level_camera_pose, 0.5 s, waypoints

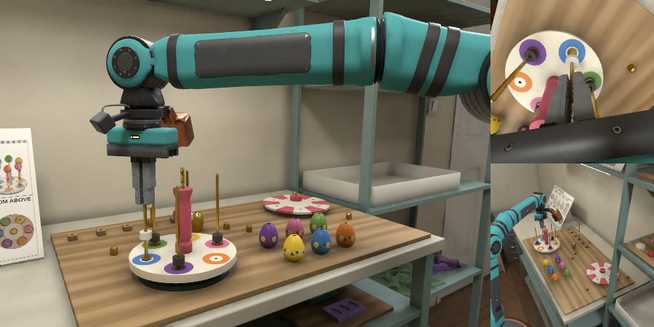R -175 157 615, 0 100 0, -97 0 25, 5. Base. Camera 318, 0 16 99, 100 -1 0
R456539404500600500403500525005 B500500500

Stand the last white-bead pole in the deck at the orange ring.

R456532405500600500403500525039
